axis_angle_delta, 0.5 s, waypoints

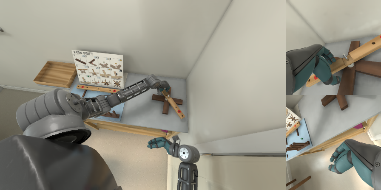R 253 79 172, -87 36 -33, 46 37 -80, 10, tips 15 34 125, 21 59 125, 4 59 125, -12 60 122. L 557 367 93, 1 -2 -100, -100 -1 -1, 49, tips 15 -14 124, 23 -79 126, 7 -78 125, -10 -40 66. Base. Head 61 62. Camera 192 56 878, 23 41 -88, 87 -49 0

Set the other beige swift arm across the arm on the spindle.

right position: -0.1 0.0 0.0; thumb: 0.0 0.0 -0.1; index: 0.0 0.0 0.0; middle: 0.0 0.0 0.0; ring: 0.0 0.0 0.0
left position: -15.8 11.2 1.1; rotation: 0.03 0.03 1.00 16.7; thumb: 0.0 0.0 0.0; index: 0.0 -0.1 0.0; middle: 0.0 0.0 0.0; ring: 0.0 0.0 0.0
